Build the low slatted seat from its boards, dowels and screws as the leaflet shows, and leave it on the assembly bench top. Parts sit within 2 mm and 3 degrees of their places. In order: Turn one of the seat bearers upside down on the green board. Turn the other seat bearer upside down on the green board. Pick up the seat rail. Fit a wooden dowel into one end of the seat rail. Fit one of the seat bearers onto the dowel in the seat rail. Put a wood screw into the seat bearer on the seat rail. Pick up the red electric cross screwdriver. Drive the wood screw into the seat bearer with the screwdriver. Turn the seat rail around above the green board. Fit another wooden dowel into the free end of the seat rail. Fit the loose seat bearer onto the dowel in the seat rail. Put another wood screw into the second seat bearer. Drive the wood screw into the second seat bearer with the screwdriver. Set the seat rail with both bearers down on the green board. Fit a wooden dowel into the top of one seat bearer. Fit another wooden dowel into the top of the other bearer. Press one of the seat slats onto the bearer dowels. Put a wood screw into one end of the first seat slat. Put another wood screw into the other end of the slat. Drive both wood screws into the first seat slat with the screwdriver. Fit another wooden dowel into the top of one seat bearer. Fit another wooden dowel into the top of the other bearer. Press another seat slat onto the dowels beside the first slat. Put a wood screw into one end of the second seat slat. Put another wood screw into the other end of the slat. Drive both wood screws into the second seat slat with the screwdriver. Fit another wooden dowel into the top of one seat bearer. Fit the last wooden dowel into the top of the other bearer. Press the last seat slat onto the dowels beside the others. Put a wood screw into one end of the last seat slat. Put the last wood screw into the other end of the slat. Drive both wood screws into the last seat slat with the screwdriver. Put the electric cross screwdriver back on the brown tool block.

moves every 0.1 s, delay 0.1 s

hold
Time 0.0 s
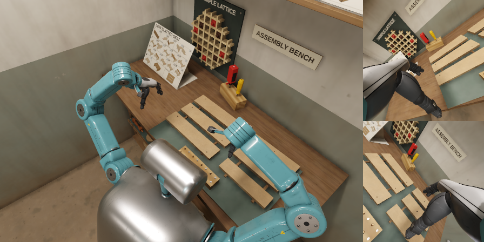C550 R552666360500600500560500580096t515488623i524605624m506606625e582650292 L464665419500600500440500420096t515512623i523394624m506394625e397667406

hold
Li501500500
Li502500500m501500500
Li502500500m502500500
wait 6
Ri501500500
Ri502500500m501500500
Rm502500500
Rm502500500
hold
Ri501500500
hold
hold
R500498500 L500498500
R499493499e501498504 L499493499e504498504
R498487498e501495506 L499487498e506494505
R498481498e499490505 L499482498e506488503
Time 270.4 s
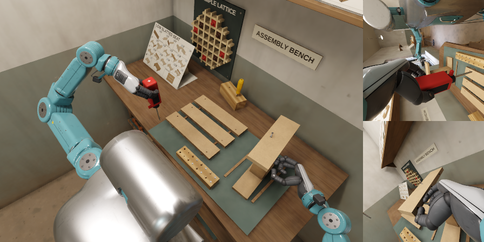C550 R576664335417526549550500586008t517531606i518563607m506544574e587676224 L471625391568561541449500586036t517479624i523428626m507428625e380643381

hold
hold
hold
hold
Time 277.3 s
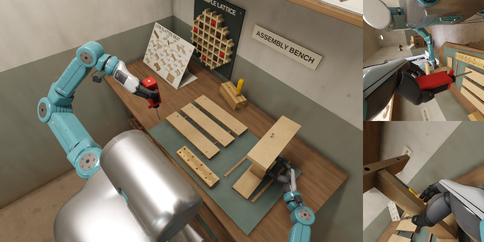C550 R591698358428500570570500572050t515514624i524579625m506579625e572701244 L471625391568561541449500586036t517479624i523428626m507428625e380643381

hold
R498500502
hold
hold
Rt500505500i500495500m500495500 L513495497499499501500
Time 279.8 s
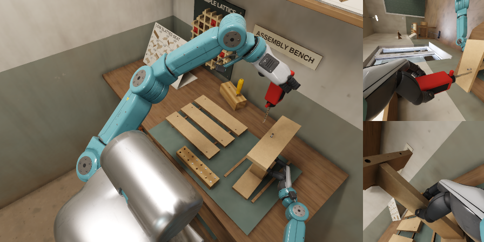C550 R588698360428500570570500572012t515531624i523558625m510558624e572702246 L573598368557570543439500579036t517479624i523428626m507428625e476604370

L522513492502497500500e514501483
L513514497e504502497
L505513499e497502506
L500508501
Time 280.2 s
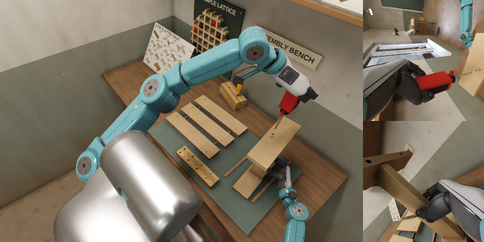C550 R588697360428500570570500572012t514531624i523558625m503558625e572702246 L583604364555569547436498577036t517479624i523428626m507428625e483605362

hold
hold
hold
hold
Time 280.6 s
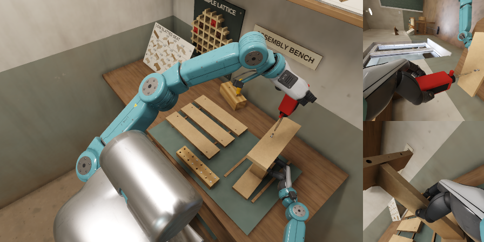C550 R588697360428500570570500572012t514531624i523558625m503558625e572702246 L583606364555569547436498577036t517479624i523428626m507428625e482605364

hold
hold
hold
hold
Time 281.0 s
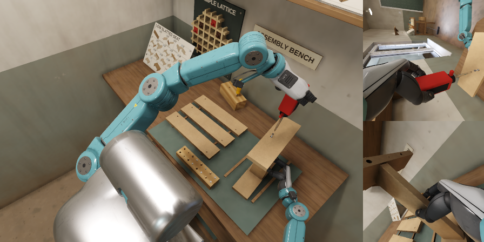C550 R588697360428500570570500572012t514531624i523558625m503558625e572702246 L583606364555569547436498577036t517479624i523428626m507428625e482605364

L501500501
hold
hold
hold
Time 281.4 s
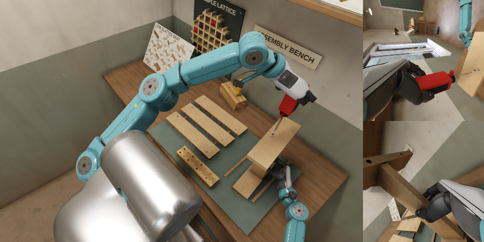C550 R588697360428500570570500572012t514531624i523558625m503558625e572702246 L583606365555569547436498577036t517479624i523428626m507428625e482605364

hold
L499502499
L499506499
L499507499
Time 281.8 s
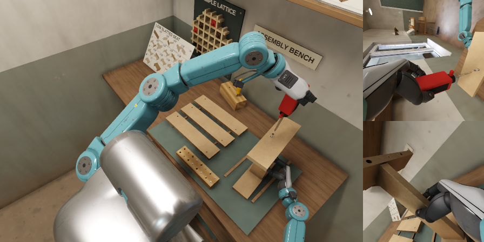C550 R588697360428500570570500572012t514531624i523558625m503558625e572702246 L583606364555569547436498577036t517479624i523428626m507428625e482605364

L500506499
L500503499
Rt504535484
hold
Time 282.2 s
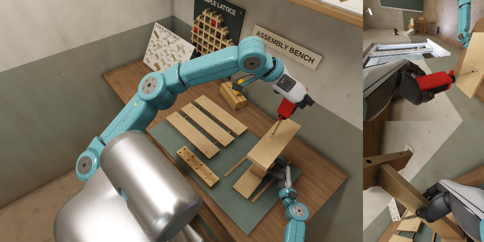C550 R588697360428500570570500572012t514531624i523558625m503558625e572702246 L583609364555569547436498577036t517479624i523428626m507428625e481606366

hold
hold
hold
hold
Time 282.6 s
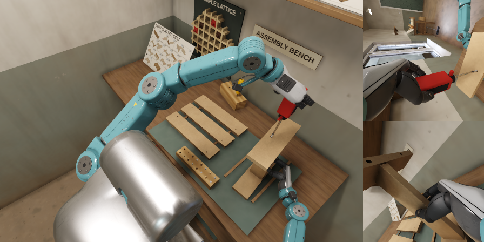C550 R588697360428500570570500572012t514531624i523558625m503558625e572702246 L583609364555569547436498577036t517479624i523428626m507428625e481606367

hold
L499500500
L499501500
hold
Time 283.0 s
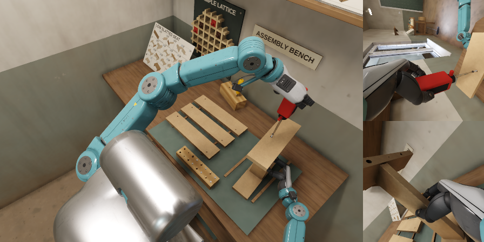C550 R588697360428500570570500572012t514531624i523558625m503558625e572702246 L583609364555569547436498577036t517479624i523428626m507428625e480606367

L500502500
L500502500
L500502500
Rt503535484i497481491 L500502500
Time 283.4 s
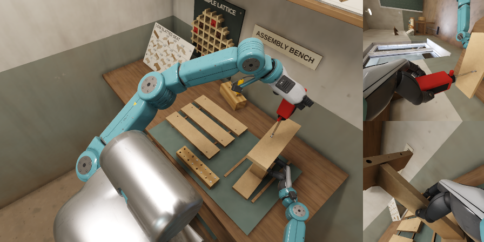C550 R588697360428500570570500572012t514531624i523558625m503558625e572702246 L583610364555569547436498577036t516479624i523428626m507428625e480606368

L500502500
L500503500
L501504500
L501506501
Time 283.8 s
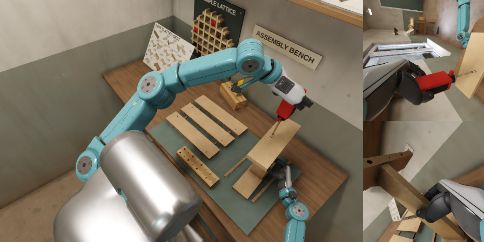C550 R588697360428500570570499572012t513531624i519558625m503558625e572702246 L583610364555569547436498577036t516479624i523428626m506428625e480607368

L501508501
L502509501
L502510501
L503511501
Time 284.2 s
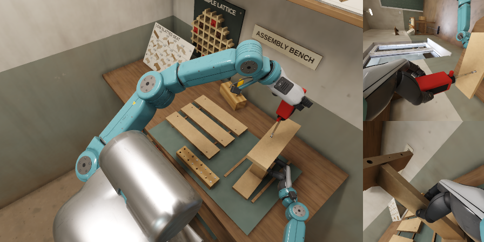C550 R588697360429500570570499571012t513531624i519558625m503558625e572702246 L582611364556568547436499577035t515479624i523428626m506428625e479607369

Rt503535484m502483491 L502510502
L502510502
hold
Rt503535484i502481492m505482490 L503510502
